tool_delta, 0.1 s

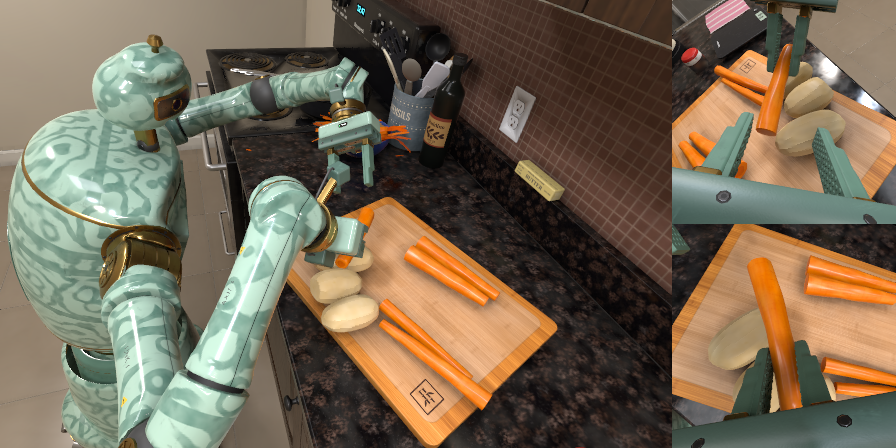R 62 454 463, 47 73 50, 87 -28 -41, 22. L 65 415 590, 9 56 -82, -83 50 25, 56. Camera 594, 6 66 75, 100 -9 0

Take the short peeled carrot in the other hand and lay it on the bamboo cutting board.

R502493498502500496479 L500500508499499501500
